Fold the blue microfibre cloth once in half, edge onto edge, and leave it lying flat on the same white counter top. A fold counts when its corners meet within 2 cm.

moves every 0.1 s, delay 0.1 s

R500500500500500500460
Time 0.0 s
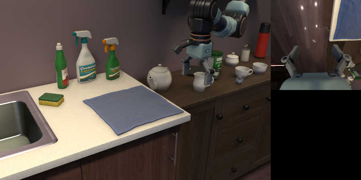C525 R553593473500600500448500585096e596558532

R499501503500500500460
R496503508500500500460
R492507518500500500460
R488510526499500500460
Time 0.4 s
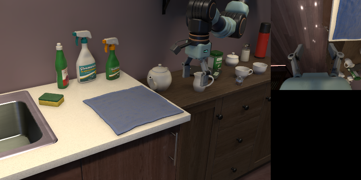C525 R552594476500600500448500585070e596559533

R484514535499500499465
R481515541
R480516543
R480517543500500500500
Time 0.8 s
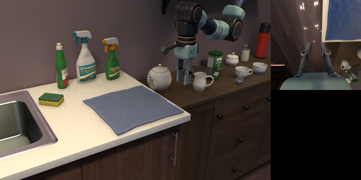C525 R544600492501600498448502585028e596565543

R480517544
R480517545500499500500
R480516544
R480516543500500500500
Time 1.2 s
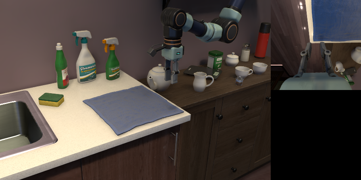C525 R534608514502600498447503585028e595570556

R479517544
R480516543499500500500
R479516544
R480517544500500500500
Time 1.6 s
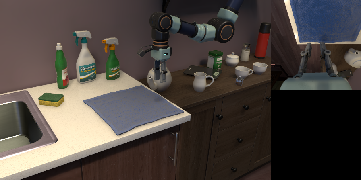C525 R525616533502600496447505585028e594571564

R480517543
R480516544500500500500
R479516544
R479516544500500500500
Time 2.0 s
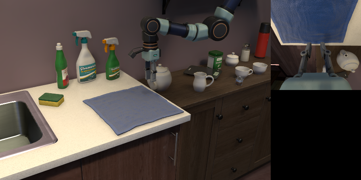C525 R518622550503600495447506585028e591571569

R479516544
R479516544500500500500
R481514540
R482513537
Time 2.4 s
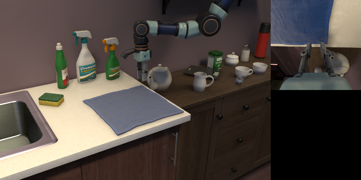C525 R509629569504600494447507585028e584567576

R487510527500499501500
R491506518
R495503509
hold
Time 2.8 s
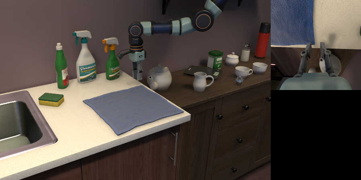C525 R504633580504600494446507584028e577563581

hold
hold
R501501500
R502505498
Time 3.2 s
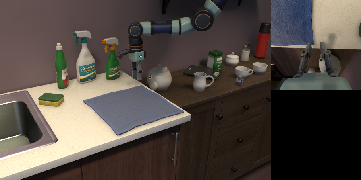C525 R504633580503600494446507584028e577563581

R504511496
R505517495500499500500
R505520496
R503519497500499500500
